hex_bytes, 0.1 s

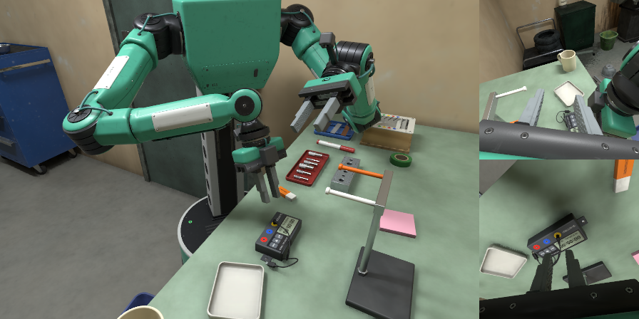R 57 410 534, 24 92 -31, 81 -1 58, 20. L 125 235 524, -56 42 -72, -63 34 69, 45. Camera 512, -2 51 86, 100 3 0

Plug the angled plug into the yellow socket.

80480077B800800800D15800800800800800800966
